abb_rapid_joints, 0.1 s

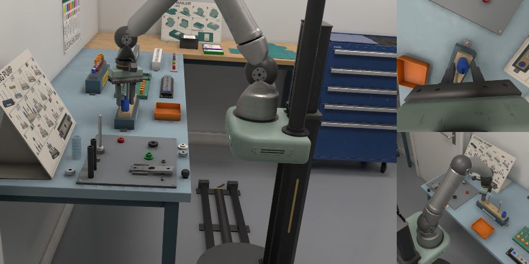R joints 16 27 19 113 -13 43 -107, 505 -3 88, 0 0 -100, 89 46 0, 36. Torso joints 544. Base. Camera 348 1527 598, -7 -93 -37, -100 4 7
MoveAbsJ [16.0,26.6,19.2,112.7,-12.5,42.9,-106.7], vmax, fine, tool0;
g_MoveTo 36.2;
Set_torso [544.2];
Set_base [0.0,0.0,0.0];

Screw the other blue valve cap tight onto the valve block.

MoveAbsJ [20.2,27.4,24.4,112.7,-16.2,43.4,-125.0], vmax, fine, tool0;
